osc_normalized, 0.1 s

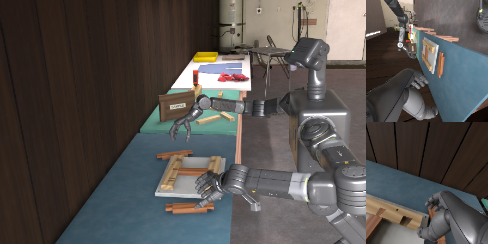R 579 -349 128, 5 37 -93, 100 -9 2, 56, tips 15 12 125, 21 83 125, 4 83 125, -12 83 121, -28 86 109. L 402 314 192, 74 -8 -67, 11 99 0, 62, tips 15 -8 125, 21 -85 125, 4 -86 126, -12 -85 122, -28 -87 109. Base. Camera 276 1369 842, 15 -93 -34, -99 -15 -4

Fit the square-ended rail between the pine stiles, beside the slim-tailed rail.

[0.018, -0.025, 0.000, -0.009, 0.016, -0.106, -0.17, 0.000, 0.000, 0.000, 0.000, 0.000, 0.000, 0.000, 0.000, 0.000, 0.000, 0.000, 0.000, 0.000, 0.000, 0.000, 0.000, 0.000, 0.000, 0.000, 0.000, 0.000, -0.29, 0.000, 0.000, 0.000, 0.000, 0.000, 0.000, 0.000, 0.000, 0.000, 0.000, 0.000, 0.000, 0.000, 0.000, 0.000, 0.000, 0.000, 0.000]
